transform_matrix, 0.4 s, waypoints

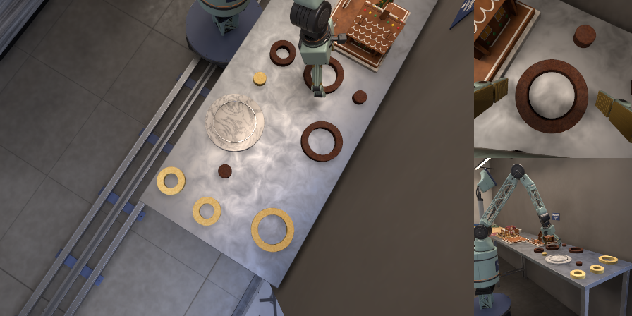R 717 31 29, 28 29 -92, 72 -69 0, 176. Base. Camera 974 -522 1110, -14 9 -99, 52 86 1
matrix: 0.633 0.723 0.276 0.717 0.663 -0.691 0.289 0.031 0.400 0.000 -0.917 0.029; gripper: 0.176
base: 0.000 0.000 0.000

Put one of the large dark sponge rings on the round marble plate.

matrix: 0.633 0.723 0.276 0.717 0.663 -0.691 0.289 0.031 0.399 0.000 -0.917 0.030; gripper: 0.131
